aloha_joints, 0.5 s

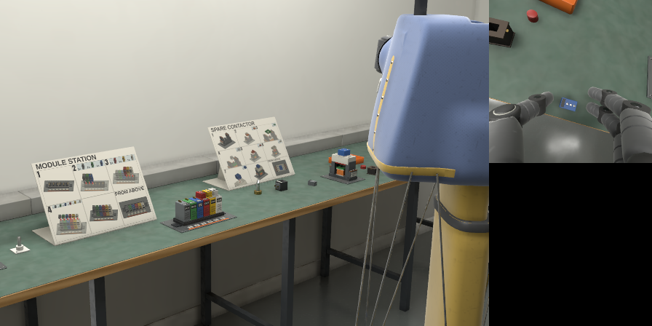R joints 95 141 -125 65 -31 19 144, -222 -1132 62, 30 -37 -88, -52 -84 17, 60, tips 0 -42 177, 15 41 178, -15 41 178. Torso joints 884. Base. Camera 492 2041 853, 4 -97 -25, -100 -4 1
[1.657, 2.455, -2.186, 1.128, -0.537, 0.324, 2.522, 0.40, 0.000, -0.042, 0.177, 0.015, 0.041, 0.178, -0.015, 0.041, 0.178, 0.884, 0.000, 0.000, 0.000]

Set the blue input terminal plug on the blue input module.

[1.673, 2.447, -2.205, 1.107, -0.534, 0.327, 2.505, 0.40, 0.000, -0.042, 0.177, 0.015, 0.041, 0.178, -0.015, 0.041, 0.178, 0.884, 0.000, 0.000, 0.000]
